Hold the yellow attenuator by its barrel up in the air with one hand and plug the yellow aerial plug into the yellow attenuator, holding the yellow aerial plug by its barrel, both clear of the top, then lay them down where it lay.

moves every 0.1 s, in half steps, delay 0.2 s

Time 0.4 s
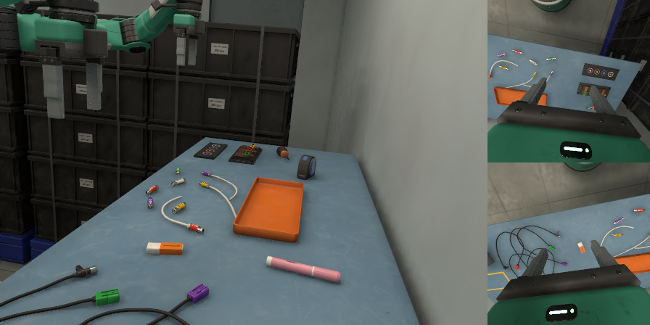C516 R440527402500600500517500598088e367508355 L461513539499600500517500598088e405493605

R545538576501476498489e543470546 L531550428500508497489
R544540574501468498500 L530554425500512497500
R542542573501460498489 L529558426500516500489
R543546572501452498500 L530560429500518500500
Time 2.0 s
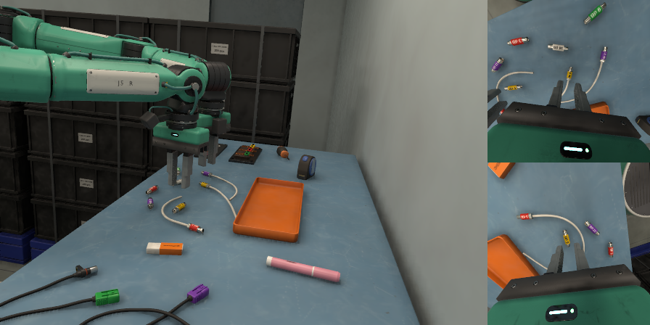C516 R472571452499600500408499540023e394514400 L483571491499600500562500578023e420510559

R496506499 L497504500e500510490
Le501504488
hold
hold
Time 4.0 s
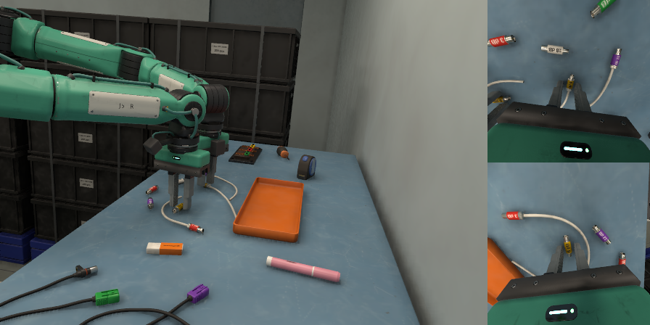C516 R473584452500600500407500536023e394520403 L483585491499600500562500578023e419517557

R498502499
hold
hold
hold
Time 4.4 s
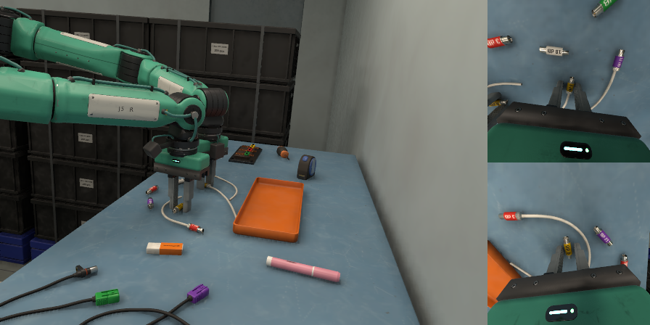C516 R473585452500600500407500536023e394521404 L483587491499600500562500578023e419518557

R498500499500500500477 L498498499500500500477
hold
hold
hold
R496496499 L497494500
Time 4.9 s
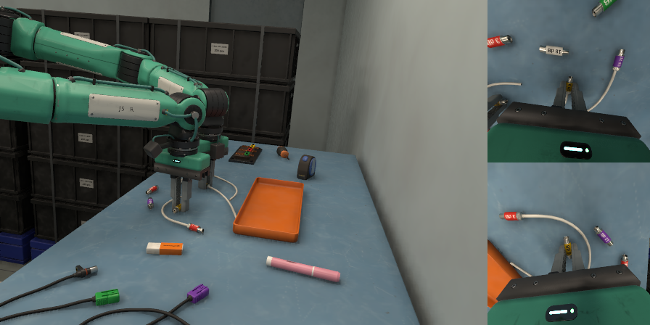C516 R474585452500600500407500536012e394521404 L483587491499600500562500578012e419518557

R496484499 L496484502
R496466502503498500500 L493470502
R491440505508488496500 L487446500
R485426509515476491500 L482428494496498502500e503464512
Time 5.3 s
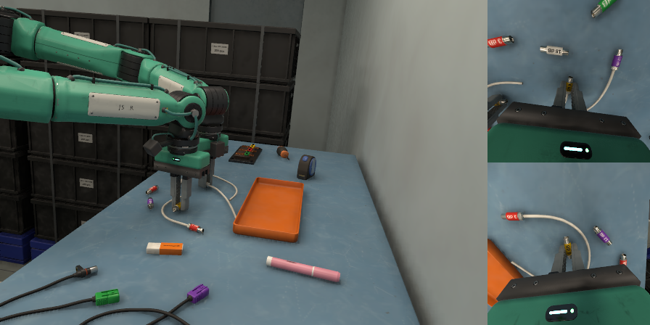C516 R473583452500600500407500536012e394520403 L483585491499600500562500578011e419518558

R484434511524464486500 L481428482484496508500e503472512
R482454514528454481500e478502440 L482442471472494514500e499496507
R481468515530450475500 L486462466467492517500
R479472517529448472500 L487474465465492519500
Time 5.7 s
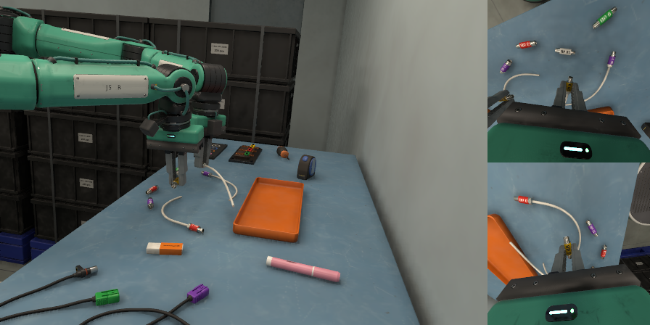C516 R471571454506599511402504519012e391517394 L480572489497600495561506579011e420511562

R475476516527450468500 L487478465464492520500
R474478518525452464500 L488480463463492522500
R471482518524454463500 L488482460463492522500
R470486520523456460500 L488486460464492520500
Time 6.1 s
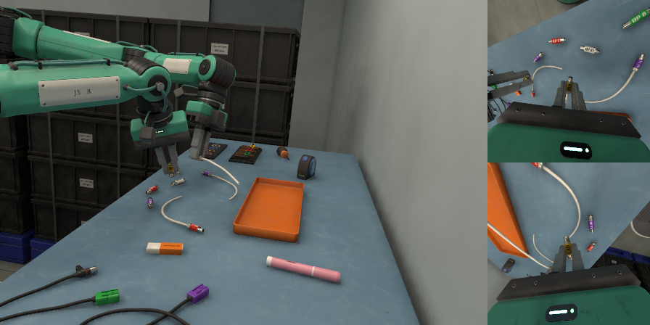C516 R466564458519590539406528480012e384521380 L477565480483592466552538576011e419515564

R470488520522458456500 L488488460464492520500
R472490519520460452500e457542467 L486488459464492523500
R472492519518464451500 L487490462464494523500
R475492519516466449500 L485492461464494523500
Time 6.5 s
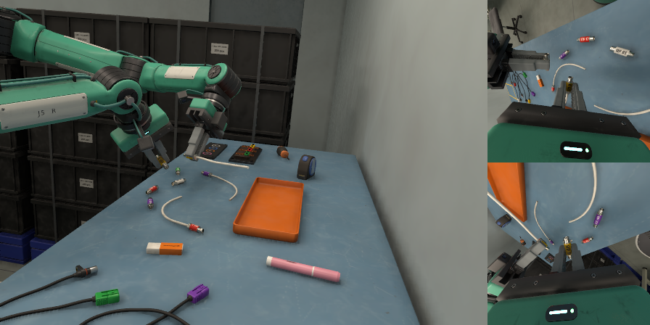C516 R460562462528574560431560459012e374531370 L475562472472576441539565565011e418523562

R480496520514470453500 L482494461468496521500
R484498521512478459500 L481496465477496517500e493524477
R492500519509486472500 L480498474484498511500
R501502516504492485500 L479500484
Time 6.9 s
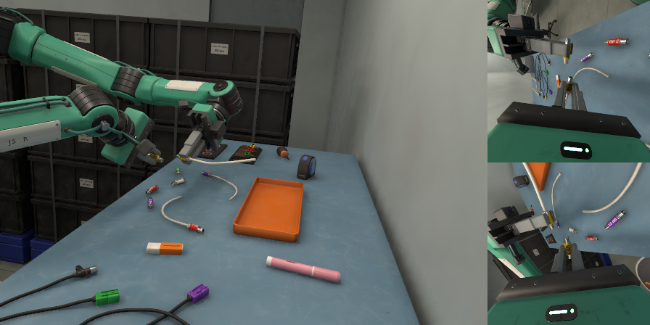C516 R456561467535555576468583455012e365540365 L472561463464554424524584548011e416532558

R504502511
R502498504501500498500 L496498499500500500500
hold
hold
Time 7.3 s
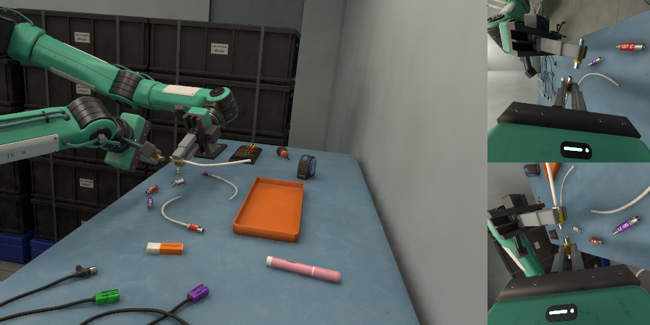C516 R456562469537549579479587456012e364545367 L470561460463549421521587544011e414535558

hold
hold
L495500504
L491502508
L486504512
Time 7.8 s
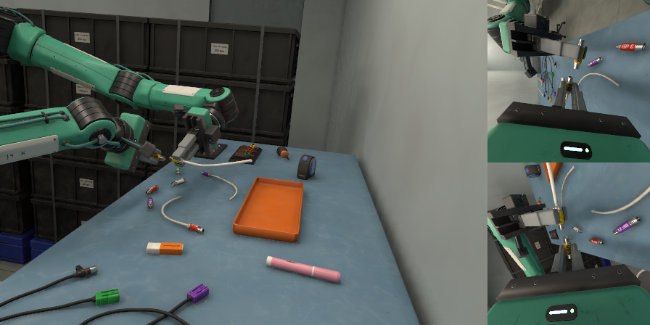C516 R456561469537548579479588456012e363545367 L470561460462549421521587544011e414535557

L483504512
L485500509
L489498507
L493498502
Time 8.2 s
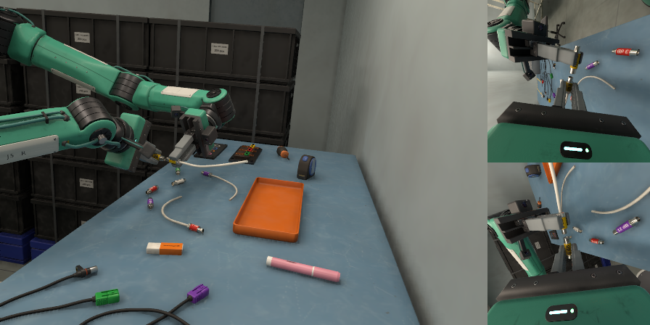C516 R456561469537548579479588456012e363545367 L467563461463549421521587544011e413536561

hold
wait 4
R498498503
hold
hold
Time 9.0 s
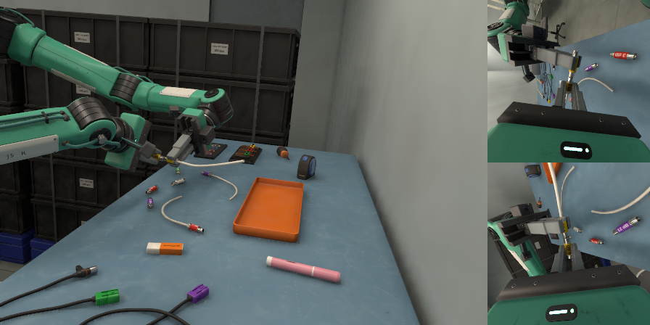C516 R456562469537548579479588456012e363545367 L466563462462549421521587544011e413537562

hold
L498498503
L496500505
L496500505
L495498504
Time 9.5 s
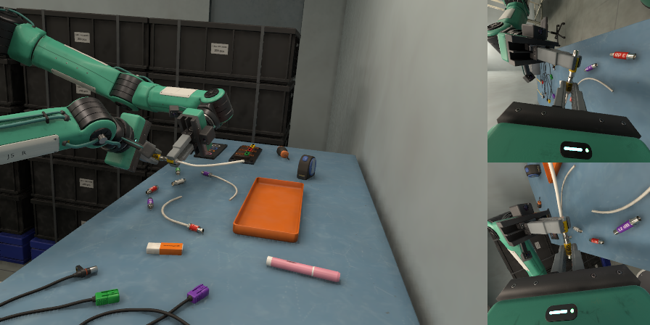C516 R456562469537548579479588456012e363545367 L466563462462549421521587544011e413537562

L492498504
L489498504
hold
hold
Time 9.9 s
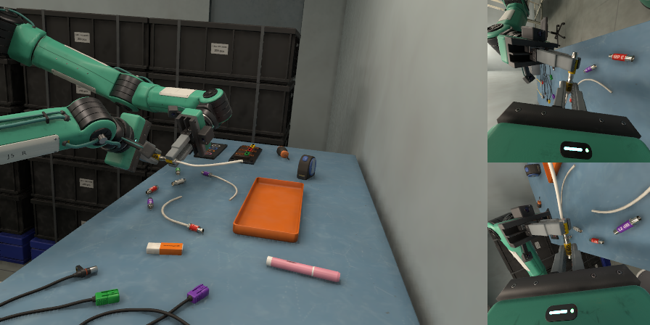C516 R456562470537548579479588456012e363545367 L465563463463549421521587544011e413538564

hold
L492498504
L486498505
L482498507500502503500
L479498507502502504500
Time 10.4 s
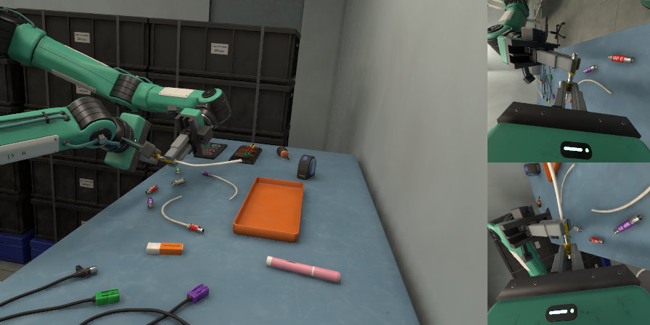C516 R455562470536548580479588456012e364545367 L465563463463549421521587544011e412538565

L479498507
L479498507
R508498493 L484498505500504503500
L482498504
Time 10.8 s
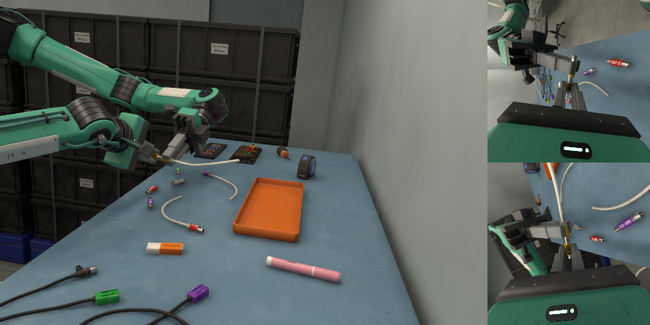C516 R455562470535548580479588456012e363545367 L463563464464549421520587545011e411539568

hold
L487498500
L491498498
L497498498500504500500
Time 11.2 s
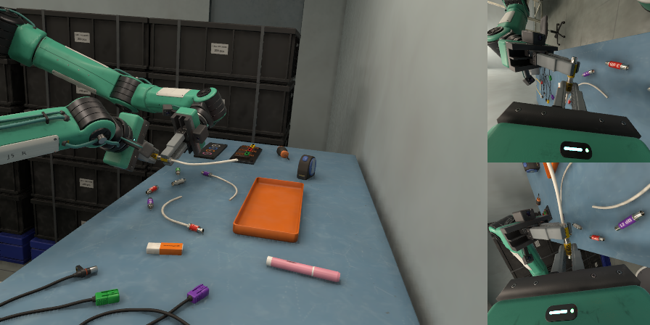C516 R454562471535548580479588456012e363545367 L462563465464549421520587545011e411539569

L502498494
L506498495498504499500
L505496496
L504498498
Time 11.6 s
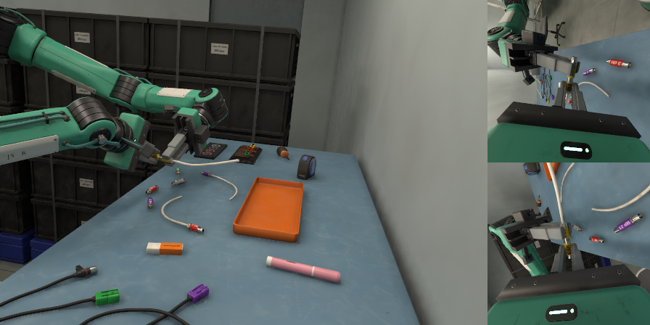C516 R455562470536548580479588456012e363545367 L463563464463549421520587545011e412539566

hold
hold
R496498502500498500515
hold
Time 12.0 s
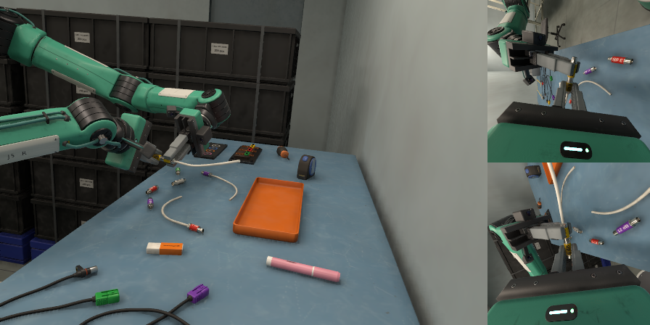C516 R456562469537548579479588456012e363545367 L464563463462549421521587544011e412539564

hold
L497496500
R496496499
R492492491
R488486480 L498498499
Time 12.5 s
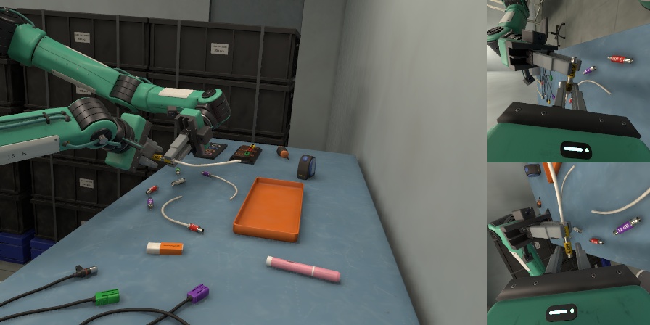C516 R456562469537548579479588456027e364545367 L464563463462549421521587544011e412538564

R479474466 L501498488501500498500
R471462452 L506496476503502492500
R464454445 L509496466509510479500e517468458
R461452449 L512498461516516467500
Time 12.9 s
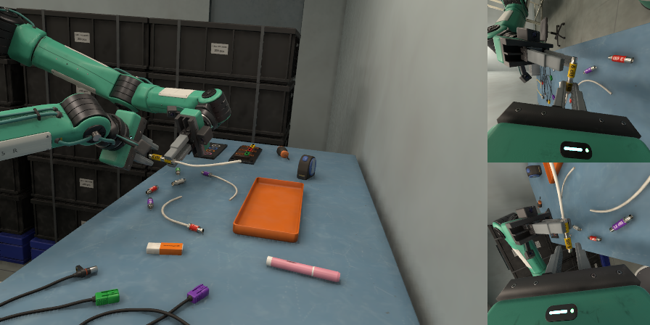C516 R454559465537548579479587456027e361544363 L465563462463549421521587544011e412538563

R461454459 L511498466521520460500
R464456472500500500500e476474469 L511498473522522459500
R471468485 L510498480522526459500
R482480494 L511500483523528460500
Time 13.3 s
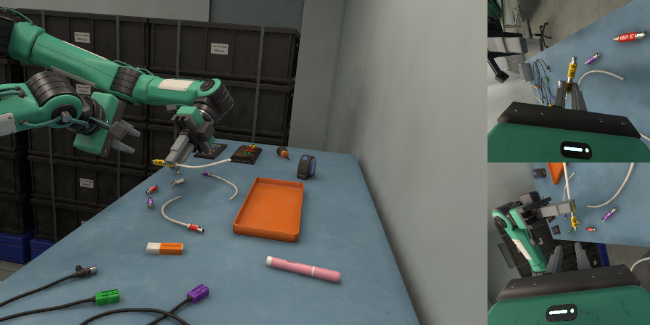C516 R447550455537548579479588456027e353539353 L467563455466562429540578548011e416530554

R491492498 L509502485524530463500
R496496502 L507502485524532466500
L507504488526532467500
L507506491527534468500
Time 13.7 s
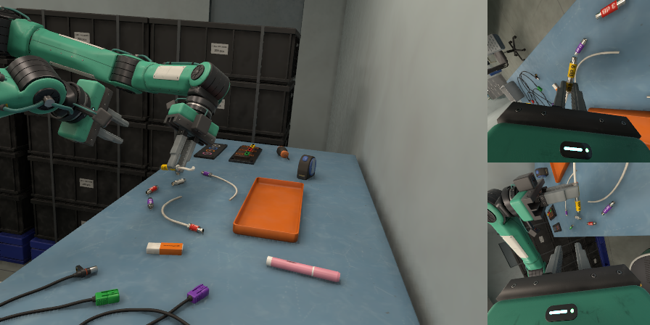C516 R442544451537548579479588456027e350536350 L470564450476583450574549547011e419521544

L508508493529536472500
R499498502 L508512496531536473500
L507516498531536476500
L507524498529534479500e483482434
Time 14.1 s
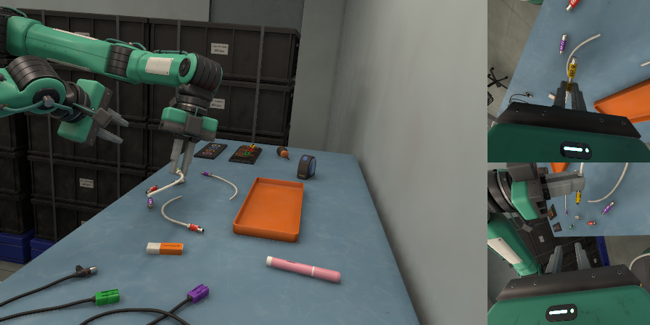C516 R441544451537548579479588456027e350536350 L472566447487596474593521531011e418513532

L504546498522526484500
L502566497516518489500
L500564500
L499550502
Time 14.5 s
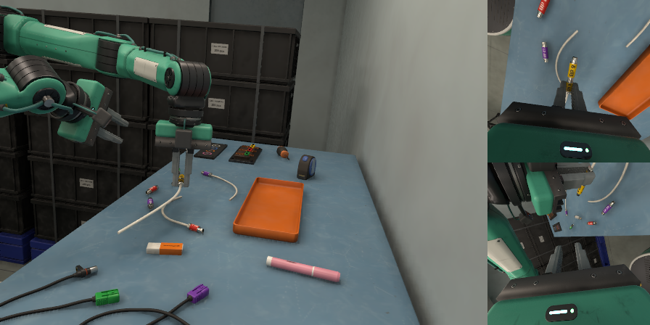C516 R441544451537548579479588456027e350536350 L474573446498600496600502510011e416510520

L498532503
L496518502
L498510503
L498508503
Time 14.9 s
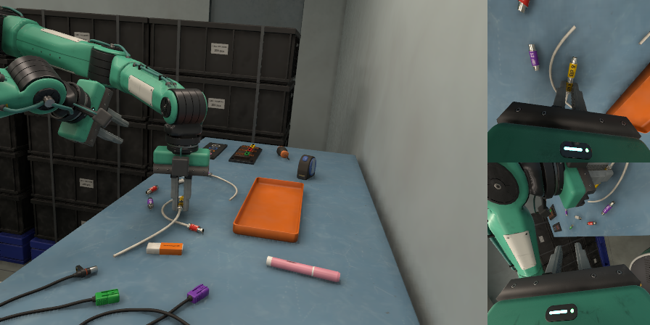C516 R442544451537548579479588456027e350536350 L474585445500600500600500506011e413516515

L498506503
hold
L496500502
hold
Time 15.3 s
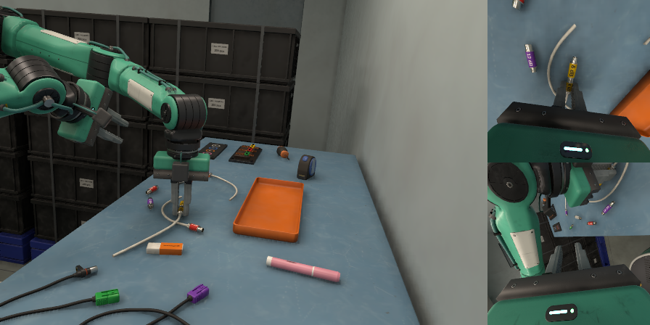C516 R442544451537548579479588456027e350536350 L474587445500600500600500506011e412517514

hold
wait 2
L498500503
L498502503
hold
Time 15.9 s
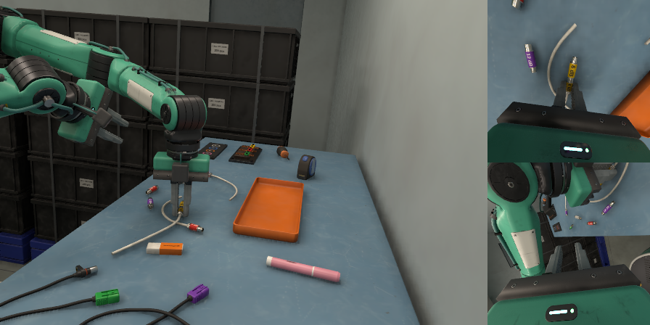C516 R442544451537548579479588456027e350536350 L474587445500600500600500506011e412517514

hold
hold
L498500503500500500512
L498498503
hold
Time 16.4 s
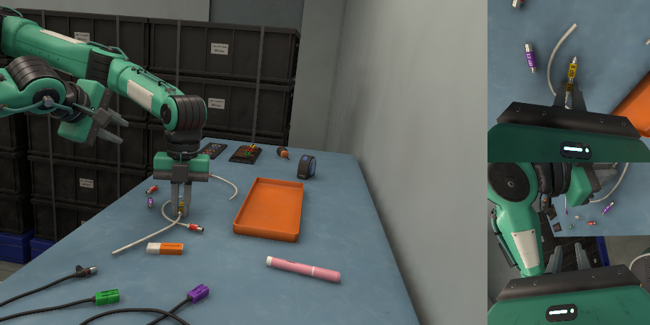C516 R441544451537548579479588456027e350536350 L474587445500600500600500506011e412518514

hold
L496494505
L496484505
L496468505
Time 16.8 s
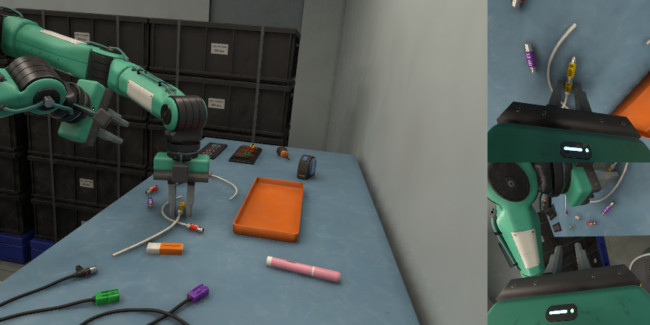C516 R442544451537548579479588456027e350536350 L474587445500600500600500506023e412518514

L497442510
L497420520e517458531
L497410533e521452542
L497414546e520460549
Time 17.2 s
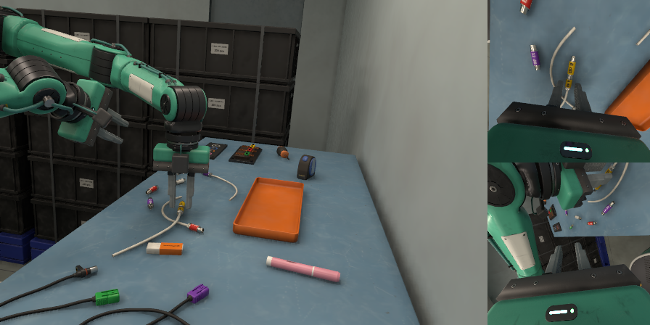C516 R442544451537548579479588456027e350536350 L474580446500600500600500506023e414514517

L498428552e517466553
L498444552
L498462542
L498478526
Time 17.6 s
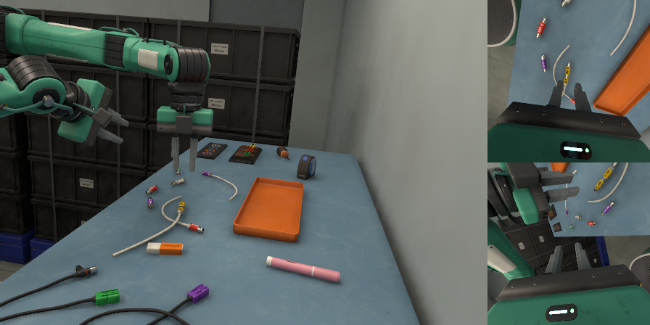C516 R442544451537548579479588456027e350536350 L474563454500600499600500506023e419505530

L497490513
hold
hold
hold
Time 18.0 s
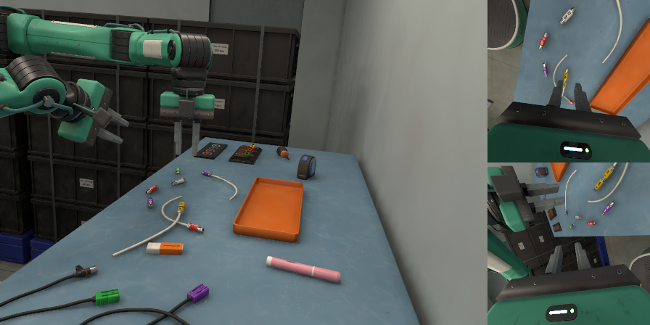C516 R442544451537548579479588456027e350536350 L474557460500600499600500506023e420502537

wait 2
L498500503
L499500504
hold
L498498503
hold
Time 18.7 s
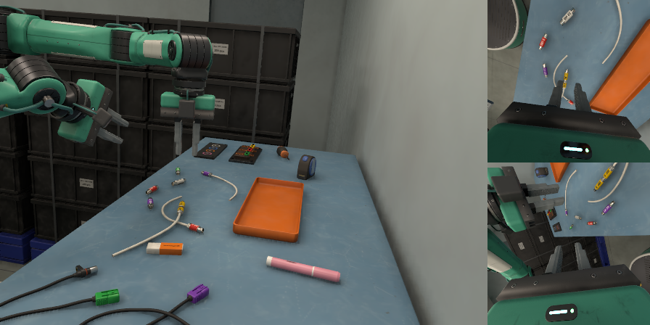C516 R442544451537548579479588456027e350536350 L474557461500600500600500506023e420502537

hold
hold
hold
hold
